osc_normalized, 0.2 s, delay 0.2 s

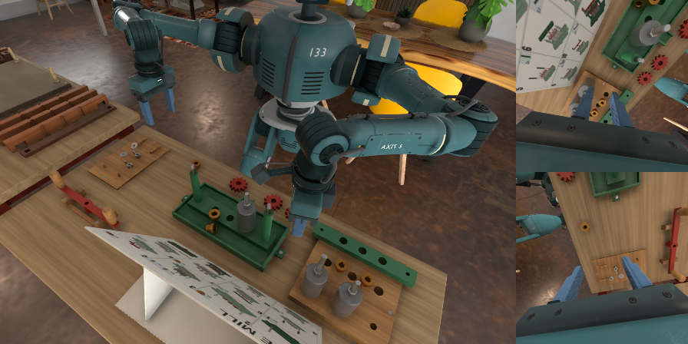R 330 -305 1016, 1 0 -100, 99 -16 1, 70. L 520 156 1017, 1 0 -100, -99 -16 -1, 30. Base. Camera 846 181 1475, -66 -24 -72, -38 92 5

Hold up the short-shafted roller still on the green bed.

[0.000, 0.000, 0.000, 0.000, 0.000, 0.000, -0.28, -0.103, -0.260, -0.022, 0.004, -0.001, -0.048, 0.46, 0.000, 0.000, 0.000]
